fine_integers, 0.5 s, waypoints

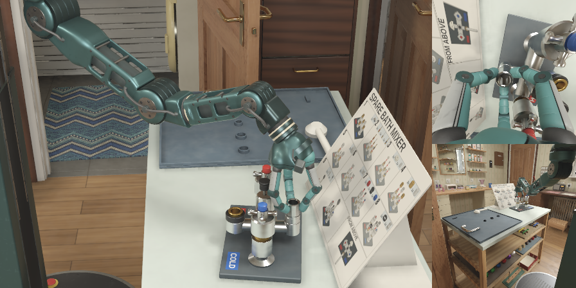R 635 -368 108, 6 -19 -98, -90 41 -14, 24, tips 0 -20 151, 18 10 150, -18 10 150. Base. Camera 468 -1631 956, 0 88 -48, 100 -1 -1
63501,-36767,10810,16578,-25937,3022,2377,0,-1975,15120,1776,1025,14981,-1758,1015,15011,0,0,0

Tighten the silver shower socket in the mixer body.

63404,-36756,10948,16882,-25755,3124,2884,0,-2300,15087,1951,1069,14984,-1927,1105,15023,4,0,6
